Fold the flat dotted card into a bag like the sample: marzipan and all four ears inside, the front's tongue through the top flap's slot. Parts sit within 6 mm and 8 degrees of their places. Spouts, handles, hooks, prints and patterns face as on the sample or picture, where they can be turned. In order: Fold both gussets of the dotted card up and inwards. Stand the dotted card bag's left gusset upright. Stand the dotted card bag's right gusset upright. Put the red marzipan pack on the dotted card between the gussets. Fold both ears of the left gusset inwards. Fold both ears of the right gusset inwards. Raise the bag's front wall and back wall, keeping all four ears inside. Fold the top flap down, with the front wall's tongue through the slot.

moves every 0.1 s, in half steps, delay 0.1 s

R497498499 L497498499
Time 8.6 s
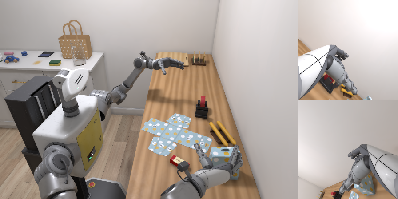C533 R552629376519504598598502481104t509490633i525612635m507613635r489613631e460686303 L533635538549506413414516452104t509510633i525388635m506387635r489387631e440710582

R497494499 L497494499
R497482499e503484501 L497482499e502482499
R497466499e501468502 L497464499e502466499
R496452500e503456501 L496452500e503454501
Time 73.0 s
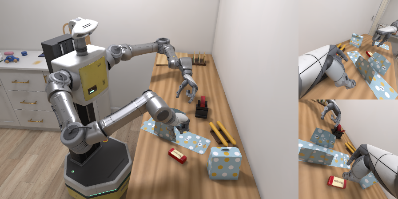C533 R531672439506600504582493556016t515528634i516574635m507547581r489543571e425650411 L548673516452571448426500568048t512493634i516405635m507453580r489456572e522639644

R500520489500490500500t500499500i500501500
R498520490500490500500t500496500i500503500
R498520488500490500500t500499500i500501500
R498520488500490500500t500496500i500504500
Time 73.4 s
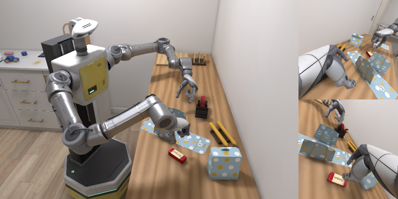C533 R531677437505600505578493562020t514525634i517576635m507547581r489543571e426652412 L548673516452571448426500568048t512493634i516405635m507453580r489456572e522639644

R498520488500490500500t500499500i500501500
R498518488500490500500t500496500i500503500
R498518488499490498500t499494500i500506500
R499516492499490498500t499491500i500509500
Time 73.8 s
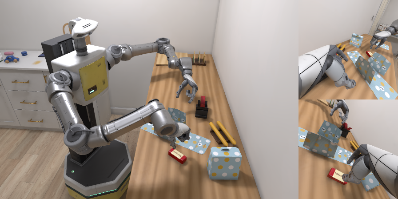C533 R531682434505600505572493569027t514521634i517581635m507547581r489543571e427654413 L548673516452571448426500568048t512493634i516405635m507453580r489456572e522639644

R498512494500494500500
hold
R497500499
hold
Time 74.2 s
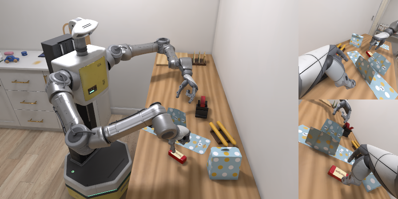C533 R531684433505600505570493571037t513514634i517587635m507547581r489543571e428654414 L548673516452571448426500568048t512493634i516405635m507453580r489456572e522639644

hold
R497512499
R498526501500498500500
R498542501
R498550501
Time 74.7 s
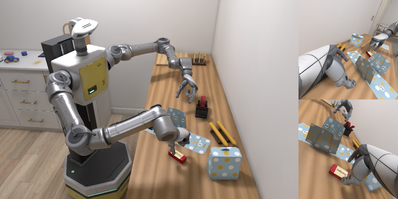C533 R531689433505600505570493572037t513514634i517587635m507547581r489543571e428657414 L548673516452571448426500568048t512493634i516405635m507453580r489456572e522639644

R498548501
R498538501
R498524501
R498514501
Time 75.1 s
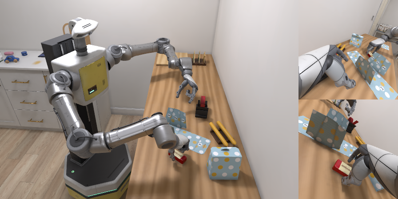C533 R531697433505600505570493572037t513514634i517587635m507547581r489543571e427661415 L548673516452571448426500568048t512493634i516405635m507453580r489456572e522639644

R496508500
hold
R498498501
Rt501502500i500498500
Rt501506500i500495500
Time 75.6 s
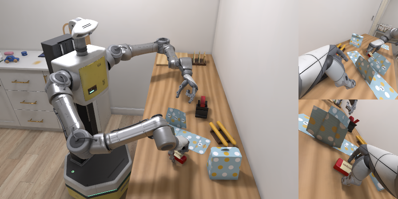C533 R531699433505600505570493571036t513514634i517587635m507547581r489543571e427663416 L548673516452571448426500568048t512493634i516405635m507453580r489456572e522639644

Rt502509500i500492500
Rt502510500i500490500
Rt502508500i500489500
Rt501508500
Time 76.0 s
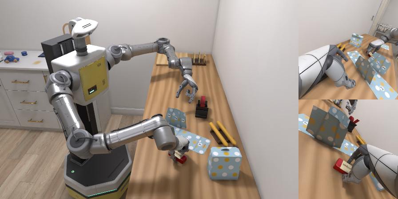C533 R531699433505600505570493571020t514525634i517576636m507547581r489543571e427663416 L548673516452571448426500568048t512493634i516405635m507453580r489456572e522639644

Rt499495500i500498500
Rt500501499i501496499m500500499r500500499
Rt500507498i501492498m500500497r500500497
Rt501508499i501492498m500500496
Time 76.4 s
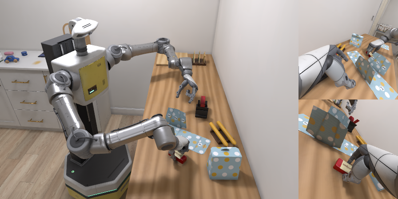C533 R531699433505600505570493571020t514524634i517573635m507547580r489543571e427663416 L548673516452571448426500568048t512493634i516405635m507453580r489456572e522639644

Rt500508499i500492498m500500496r500500497
Rt500508499m500500497r500500497
Rt500508498m500500497r500500497
Rt500508498i501492498m500500497r500500497
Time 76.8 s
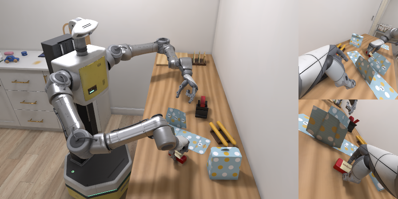C533 R531699433505600505570493571018t514525634i516573635m507547575r489543566e427663416 L548673516452571448426500568048t512493634i516405635m507453580r489456572e522639644

Rt500507499m500500497r500501497
Rt500507499m500500497r500501497
Rt500508499m500500497r500501497
Rt500508499m500500497r500501498
Rt500508499m500501498
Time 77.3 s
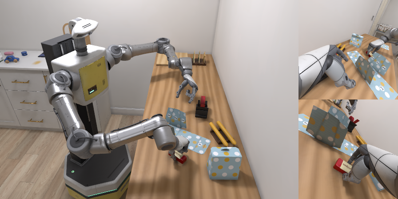C533 R531699433505600505570493571018t514525634i516572635m507547570r489544562e427663416 L548673516452571448426500568048t512493634i516405635m507453580r489456572e522639644

Rt500508499r500502499
Rt500508498m500501499
Rt499508498
Rt499508498
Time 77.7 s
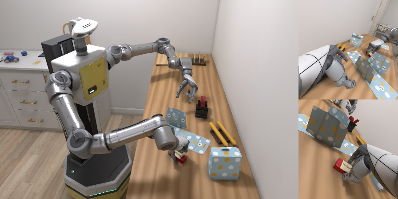C533 R531699433505600505570493571019t514525634i516572635m507548568r489547560e427663416 L548673516452571448426500568048t512493634i516405635m507453580r489456572e522639644

Rt499508499
Rt499508499
R497496499t499509498i501491498
R497486499t499510498i501490498
R498474501t500510498
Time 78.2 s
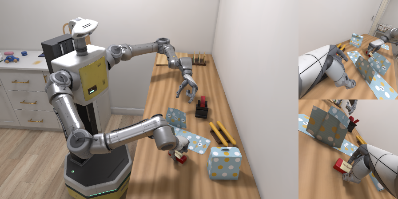C533 R531699433505600505570493571019t514525634i516572635m507548568r489547560e427662415 L548673516452571448426500568048t512493634i516405635m507453580r489456572e522639644

R496450501t499510498i502490498e507472495
R496430501t499510498e509460495
R498412501t499510498
R499404503500502500500t499510498
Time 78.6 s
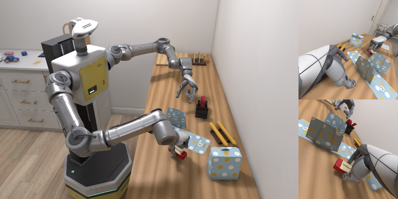C533 R531689433505600505570493571019t514525634i517572635m507548568r489547560e427657414 L548673516452571448426500568048t512493634i516405635m507453580r489456572e522639644

R495404510500510500500t499510498
R495412521500518500500t499510498
R495436532500526500500t499510498
R494464541500534500500t499510498
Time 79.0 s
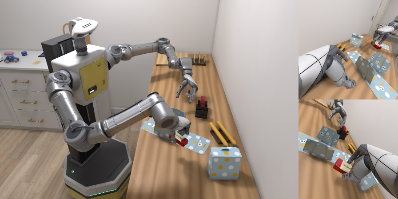C533 R531670435505600505574493566019t514525634i517572635m507548568r489547560e428648413 L548673516452571448426500568048t512493634i516405635m507453580r489456572e522639644

R493484543500536500500t499510498
R493492543502536499500t499510498
R494496541502536499500t499510498e495504498
R494498543500536500500t499510498
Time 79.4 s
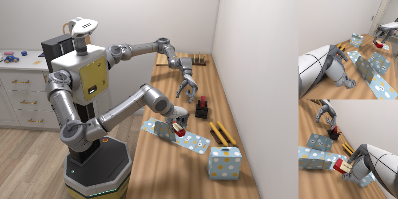C533 R530665444506600503589493545019t514525634i517572635m507548568r489547560e425647411 L548673516452571448426500568048t512493634i516405635m507453580r489456572e522639644

R493498543500536500500t499510498
R493498543502536499500t499510498
R494498541502536499500t499510498
R495498538500536500500t499510498
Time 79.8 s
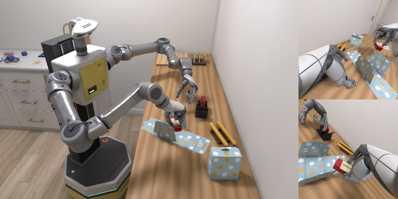C533 R529665453507600502598493519019t514525634i517572635m507548568r489547560e426648412 L548673516452571448426500568048t512493634i516405635m507453580r489456572e522639644

R494498541500536500500t499510498
R494498541500536500500t499510498
R494498541500536500500t499510498
R494496541500536500500t499510498
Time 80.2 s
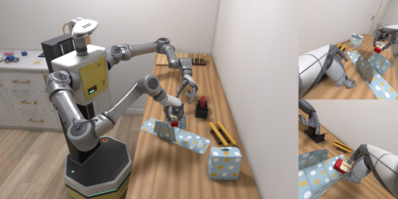C533 R529665461507600500599493492019t514525634i517572635m507548568r489547560e432649415 L548673516452571448426500568048t512493634i516405635m507453580r489456572e522639643

R494498543500536500500t499510498
R494498543500536500500t499510498e547492536
R493498543498536501500t499510498e545486535
R492496541498534501500t499510498e542476533
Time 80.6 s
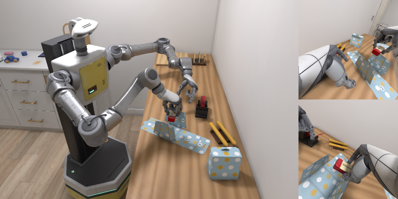C533 R528665470507600498593493465019t514525634i517572635m507548568r489547560e441649421 L548673516452571448426500568048t512493634i516405635m507453580r489456572e522639643

R493496533500526500500t499510498e534476528
R495498521500518500500t499510498e521478518
R497498510t499510498
Rt499510498
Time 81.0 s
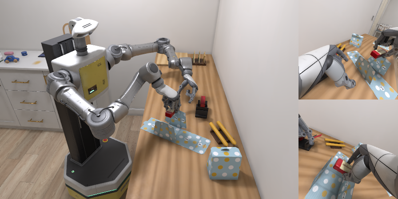C533 R527665478507600496584492446019t514525634i517572635m507548568r489547560e448643427 L548673516452571448426500568048t512493634i516405635m507453580r489456572e522639643

R497498499501500502500t499510498
Rt499510498
Rt499510498
R496500500t499510498
